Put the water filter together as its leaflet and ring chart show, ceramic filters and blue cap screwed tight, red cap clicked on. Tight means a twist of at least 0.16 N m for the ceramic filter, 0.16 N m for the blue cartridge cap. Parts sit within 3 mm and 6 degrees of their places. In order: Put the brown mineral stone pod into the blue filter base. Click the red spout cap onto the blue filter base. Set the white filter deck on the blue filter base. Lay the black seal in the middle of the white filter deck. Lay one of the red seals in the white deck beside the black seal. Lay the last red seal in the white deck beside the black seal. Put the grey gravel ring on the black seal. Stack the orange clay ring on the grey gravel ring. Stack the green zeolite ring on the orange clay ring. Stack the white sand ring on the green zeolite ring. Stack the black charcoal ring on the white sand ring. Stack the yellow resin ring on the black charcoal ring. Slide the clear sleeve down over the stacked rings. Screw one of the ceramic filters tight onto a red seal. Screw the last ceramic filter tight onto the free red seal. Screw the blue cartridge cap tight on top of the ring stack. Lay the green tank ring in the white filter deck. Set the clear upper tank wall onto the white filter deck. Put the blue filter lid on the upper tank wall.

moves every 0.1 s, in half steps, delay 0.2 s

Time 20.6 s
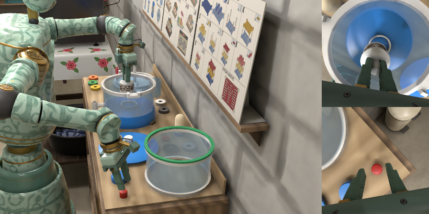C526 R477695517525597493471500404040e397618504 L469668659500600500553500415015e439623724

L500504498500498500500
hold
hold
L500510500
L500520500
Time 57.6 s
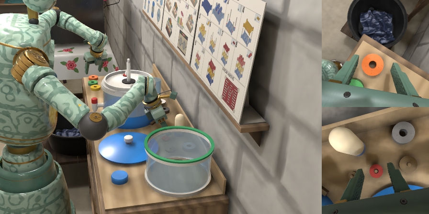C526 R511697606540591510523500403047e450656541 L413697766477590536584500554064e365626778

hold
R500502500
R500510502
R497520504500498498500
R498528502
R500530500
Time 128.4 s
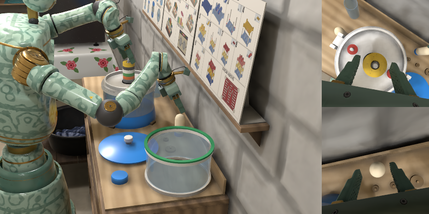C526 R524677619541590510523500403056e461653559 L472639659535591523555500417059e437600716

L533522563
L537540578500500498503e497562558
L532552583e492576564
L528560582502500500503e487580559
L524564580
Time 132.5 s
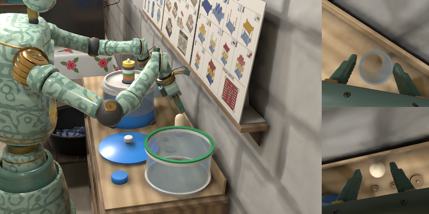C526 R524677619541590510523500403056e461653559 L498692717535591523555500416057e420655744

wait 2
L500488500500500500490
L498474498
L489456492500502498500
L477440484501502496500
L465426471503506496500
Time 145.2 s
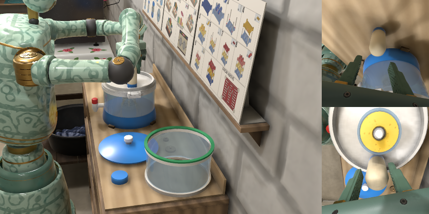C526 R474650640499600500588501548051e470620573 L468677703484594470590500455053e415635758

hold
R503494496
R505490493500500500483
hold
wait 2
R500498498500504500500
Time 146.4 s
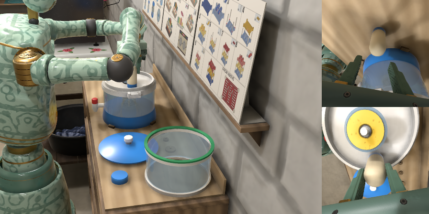C526 R475649639500600500599500512039e469616570 L468677703484594470590500455053e415635758

R498500500498602502500
R500500500498602502500
R500500500500602502500
R500500500500602502500 L500500500
R498500500500602502500
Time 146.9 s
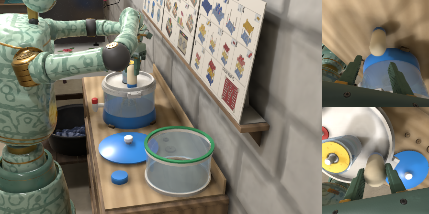C526 R475649639500600501560500420039e467605568 L467677703485594470590500455053e415635758

R498500500500602502500
R498500500500602502500
R498500500500604502500
R500500500500602502500
R500500500500602502500
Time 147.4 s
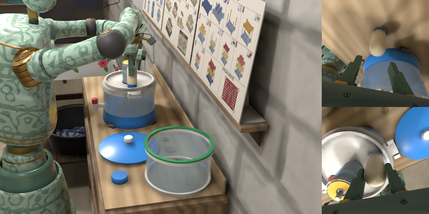C526 R475649639501600500477501403039e463594568 L468677703484594470590500455053e415635758

R498500500500602502500
R498500500500602502500
R498500500500602502500
R498500500500604502500
R498500500500604502500e474456518
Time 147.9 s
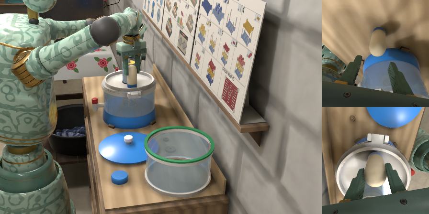C526 R475649639501600500407501463039e458584569 L468677703484594470590500455053e415635758

R498500500500602502500e483472513
R498500500500602502500e497494506
R500500498500602502500e502502502
R500500498499602504500e502502502
R498500500499602504500e502502500
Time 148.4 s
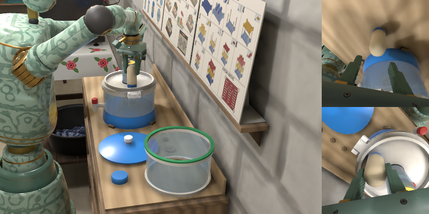C526 R475649639501600500423501563039e454578572 L468677703484594470590500455053e415635758

R498500500502602502500e500500500
R498500500502602502500e500500500
R498500500502602502500e505508495
R498500500502602502500e503504496
R498500500502604502500e500502498
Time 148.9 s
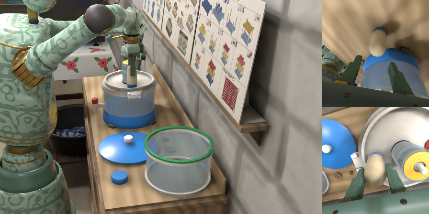C526 R475649639501600499498501600039e454578572 L468677703484594470590500455053e415634758

R498500500502604502500
R498500500502600500500
R498500500500586500500e488482508
R500500500500570500500e497496504
R500498500500540500500
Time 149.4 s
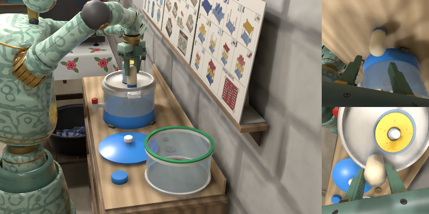C526 R475649639500600500582500557039e452574574 L468677703485594470590500455053e415634758

hold
hold
R500498500500500500500
R498498500500500500514
R498498500500500500510
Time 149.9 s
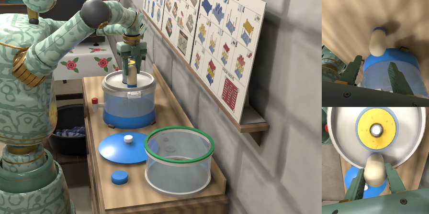C526 R475649639500600500588500547039e451574574 L468677703484594470590500455053e415635758

hold
R500500500
R500500500500496500500
R498500500500472500500
R498498500500444500500
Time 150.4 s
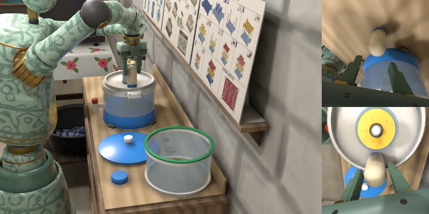C526 R475649639500600500587500548049e451574574 L468677703484594470590500455053e415635758

R498500500500420500500
R498500500500406500500
R500500498500400500500
R500500498500398500500
R500500500502398500500
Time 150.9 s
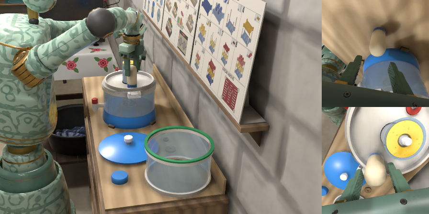C526 R475649639500600499532501595049e457582570 L468677703485594470590500455053e415635758

R498498500500398500500
R498498500500398498500
R498500500500398498500
R498500500500398500500
R500500500500398500500
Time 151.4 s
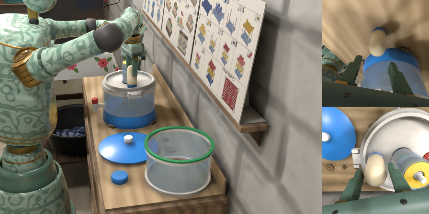C526 R475649639500600500440501580049e463593568 L468677703485594470590500455053e415635758

R500500500500396500500
R498500500500398500500
R498500500500398500500
R498500500500398500500
R498500500500398498500
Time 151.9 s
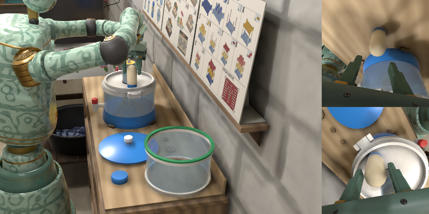C526 R475649639500600500400500496049e466603568 L468677703485594470590500455053e415635758

R498500500500396498500e511546508
R498500500500398500500
R500500500500398500500
R500500500500398500500
R498498500500400500500e502510502
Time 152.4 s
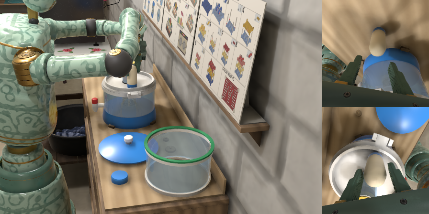C526 R475649639500600500447500415049e469615570 L468677703484594470590500455053e415634758

R498498500502398498500e499496496
R498498500502398498500e500500500
R498500500500398500500e500502500
R498500500500398500500e500498500
R498498500500398498500e500500500
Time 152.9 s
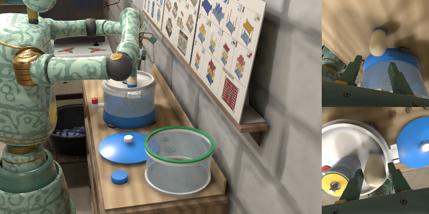C526 R475649639500600500539500408049e469616571 L468677703484594470590500455053e415634758

R498500500500396500500e500498500
R500500500502396500500e500500500
R500498500502398500500e500502500
R498498498500398498500e500500500
R498498500500400498500e500502500
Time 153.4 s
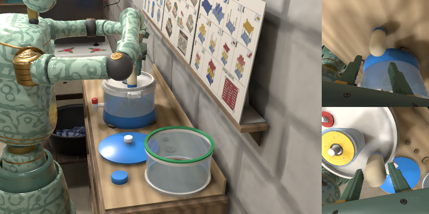C526 R475649639499600500599501489049e469616571 L468677703484594470590500455053e415634758

R498500500500412500500
R498500500500430500500
R500500500500462500500
R500498500500488500500
hold
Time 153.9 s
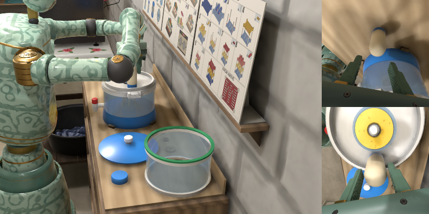C526 R475650639500600500588500547049e469619572 L468677703484594470590500455053e415634758

R498498498500500500485
hold
hold
hold
R500500500500506500500
R500500500500528500500
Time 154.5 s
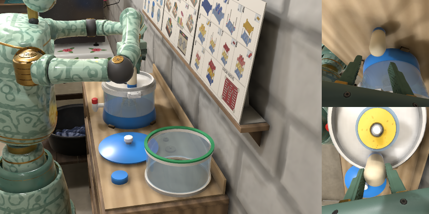C526 R475649639500600500588501548039e469619572 L468677703484594470590500455053e415634758

R498500500500554500500
R498500500500578500500
R500500500500596500500
R500500500498602500500
R500500500498602502500
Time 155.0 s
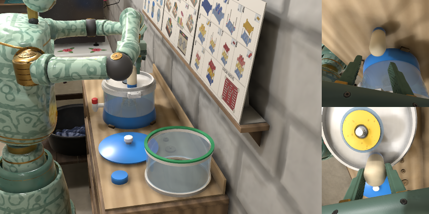C526 R475649639500600501600500503039e468613569 L468677703484594470590500455053e415634758

R500500500498602502500
R500500500500602502500
R498500500500602502500
R500500500500602502500
R500500500500602502500
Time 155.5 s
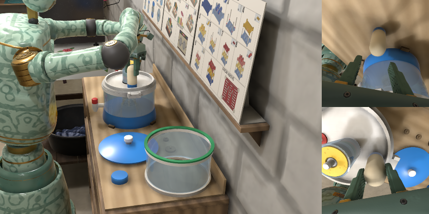C526 R475649639500600501560500420039e466602568 L467677703485594470590500455053e415634758

R500500500500602502500
R500500500500602502500
R500500500500602502500
R500500500500602502500
R500500498500604502500
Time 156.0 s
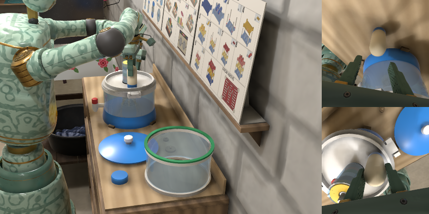C526 R475649639501600500468501405039e462591568 L467677703484594470590500455053e415634758

R500500498500602502500e478456510
R498500498500602502500
R498500500500604502500
R498500500500602502500e483472513
R498500500500602502500e490484510
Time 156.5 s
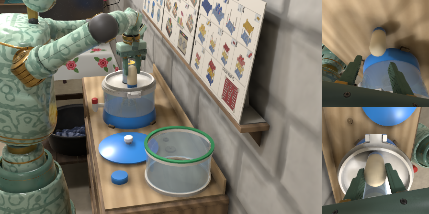C526 R475650639501600500404501473039e456580570 L468677703484594470590500455053e415634758

R498500500500602502500e497494506
R498500500499602504500e499498504
R498500500499604504500e500500502
R498500500500602502500e502504498
R498500500502602502500e505506497
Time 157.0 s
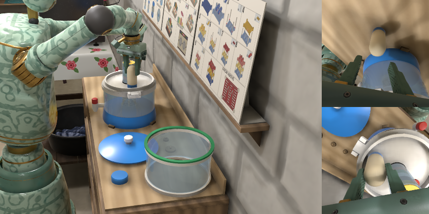C526 R475650639501600499423501564039e454578572 L468677703484594470590500455053e415635758

R496500499502602502500e502502498
R496500499502602502500e502504498
R498500500502604502500e505508497
R498500500502604502500e500502498
R500500502502602500500e498496502
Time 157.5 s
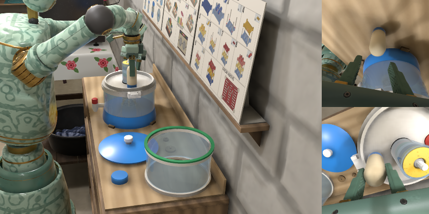C526 R475650639500600499508501600039e455578572 L468677703484594470590500455053e415635758

R500500502502600500500
R500500502502588500500
R500500502500568500500
R500500502500540500500
hold
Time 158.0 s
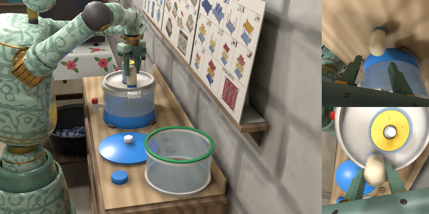C526 R475650639500600500585500552039e451573574 L467677703485594470590500455053e415634758

hold
R500500500500500500514
R498500500500500500510
hold
hold
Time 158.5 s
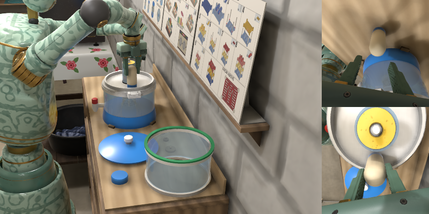C526 R475650639500600500588500547052e451573575 L468677703484594470590500455053e415634758

R500498500500494500500
R500498500500472500500
R498500500500446500500
R498500498500420500500
R498500498500404500500
